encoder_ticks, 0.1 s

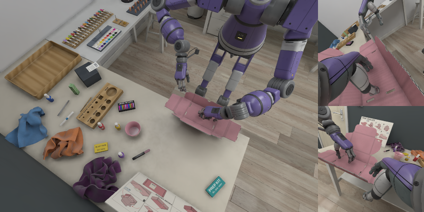R joints 35 71 -52 134 17 -41 79, 363 -155 856, 1 39 -92, 99 9 5, 60, tips 15 11 125, 23 86 125, 7 84 125, -10 40 66. L joints 52 21 -35 88 62 -78 -53, 467 43 804, 0 0 -100, -8 100 0, 57, tips 15 -10 125, 23 -82 125, 6 -81 125, -10 -40 66. Torso joints 455. Base. Camera 958 24 1700, -41 -26 -88, -51 86 -2
2445,2861,1459,3577,2246,1586,2941,60,15,11,125,23,86,125,7,84,125,-10,40,66,2642,2286,1645,3045,2757,1162,1439,57,15,-10,125,23,-82,125,6,-81,125,-10,-40,66,455,0,0,2048

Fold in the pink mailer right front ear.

2466,2854,1468,3555,2296,1582,2948,52,15,14,124,23,82,125,7,79,125,-10,39,66,2637,2283,1643,3029,2755,1174,1425,51,15,-15,124,23,-79,125,6,-79,125,-10,-40,66,455,0,0,2048
